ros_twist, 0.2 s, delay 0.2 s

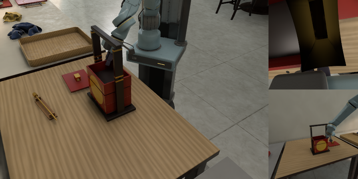R 574 -7 164, 41 -26 -87, -55 -84 -1, 5. Base. Camera 1318 463 676, -72 -33 -61, -41 91 0

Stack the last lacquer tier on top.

twist: {linear: {x: 0.000, y: 0.000, z: 0.000}, angular: {x: 0.00, y: 0.00, z: 0.00}}
gripper: {position: 0.000}
cmd_vel: {linear: {x: 0.000, y: 0.000}, angular: {z: 0.00}}
